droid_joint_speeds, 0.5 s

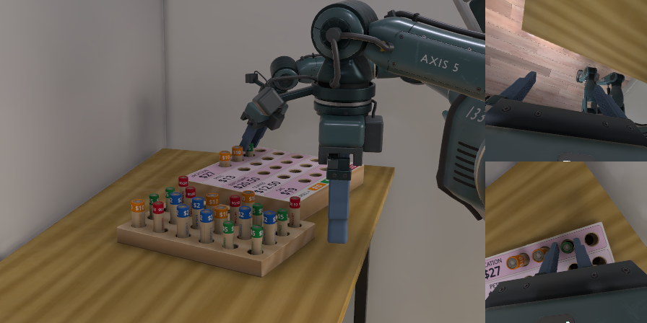R joints 111 71 -116 82 77 -63 -135, 546 -545 76, 41 -26 -88, -51 -86 1, 29. L joints 10 117 11 104 122 -102 18, 328 432 264, 0 0 -100, 0 -100 0, 110. Torso joints 259. Base. Camera 328 1312 583, 12 -95 -28, -99 -13 0

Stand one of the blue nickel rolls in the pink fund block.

[0.21, -0.20, 0.05, 0.19, 0.05, -0.28, 0.20, 0.70, 0.00, 0.00, 0.00, 0.00, 0.00, 0.00, 0.00, 0.00, 0.002, 0.000, 0.000, 0.000]
